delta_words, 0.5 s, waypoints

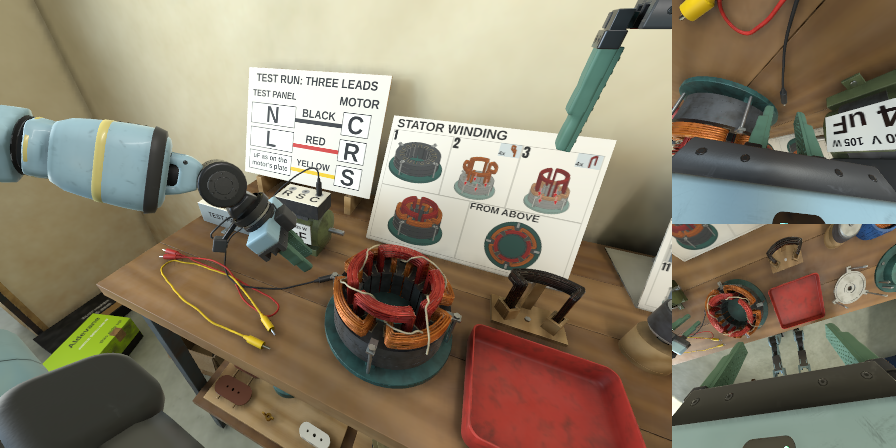R 251 74 202, 0 100 0, 87 0 -50, 110. L -61 367 392, 57 82 5, -8 -1 100, 30. Base. Camera 435, 0 59 81, 100 0 0

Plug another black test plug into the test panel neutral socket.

R right 0 L right 32 down 41 ccw 3 close 3
